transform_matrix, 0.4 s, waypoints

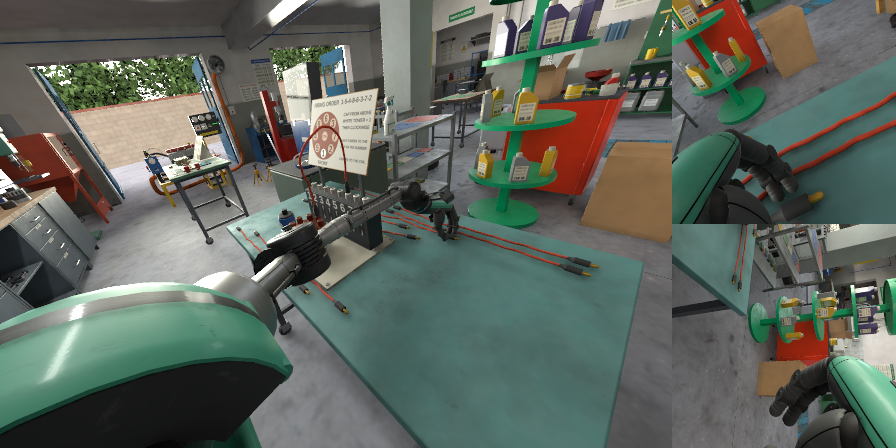R 447 -381 1138, 54 -30 -78, 56 82 8, 24, tips 15 27 124, 24 66 126, 6 66 126, -10 41 65, -22 39 59. L 739 349 817, 10 -25 -96, -99 1 -10, 24, tips 15 -27 124, 24 -66 125, 6 -66 125, -10 -40 66, -22 -39 59. Base. Head 51 22. Camera 157 72 1239, 49 72 -49, 76 -63 -17
right matrix: -0.622 0.562 0.544 0.447 0.482 0.823 -0.300 -0.381 -0.617 0.076 -0.783 1.138; gripper: 0.024; thumb: 0.015 0.027 0.124; index: 0.024 0.066 0.126; middle: 0.006 0.066 0.126; ring: -0.010 0.041 0.065; little: -0.022 0.039 0.059
left matrix: -0.031 -0.995 0.096 0.739 -0.968 0.006 -0.251 0.349 0.249 -0.101 -0.963 0.817; gripper: 0.024; thumb: 0.015 -0.027 0.124; index: 0.024 -0.066 0.125; middle: 0.006 -0.066 0.125; ring: -0.010 -0.040 0.066; little: -0.022 -0.039 0.059
base: 0.000 0.000 0.000
head: 0.891 0.385

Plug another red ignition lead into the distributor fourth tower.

right matrix: -0.622 0.562 0.545 0.447 0.482 0.824 -0.300 -0.381 -0.617 0.076 -0.783 1.138; gripper: 0.023; thumb: 0.015 0.028 0.125; index: 0.024 0.065 0.126; middle: 0.006 0.066 0.125; ring: -0.010 0.041 0.066; little: -0.021 0.039 0.059
left matrix: -0.030 -0.995 0.097 0.739 -0.968 0.005 -0.251 0.349 0.249 -0.101 -0.963 0.816; gripper: 0.014; thumb: 0.015 -0.033 0.124; index: 0.024 -0.061 0.125; middle: 0.006 -0.061 0.125; little: -0.021 -0.039 0.059
